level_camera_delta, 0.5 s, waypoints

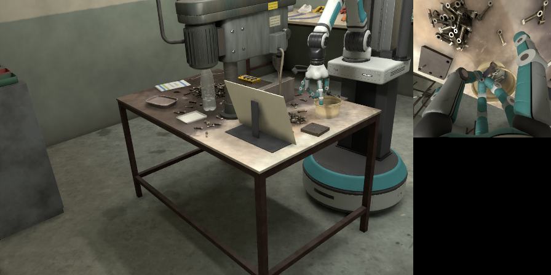R 451 619 1682, 0 100 1, 96 -1 28, 7, tips 0 -12 146, 89 -29 145, 6 9 146, -6 9 145, -90 -29 144. Base. Camera 728, -4 42 91, 100 9 0

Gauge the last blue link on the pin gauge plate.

R470522371499482500493t500509495i500500500m494492495r505494496l500500500 B500500500
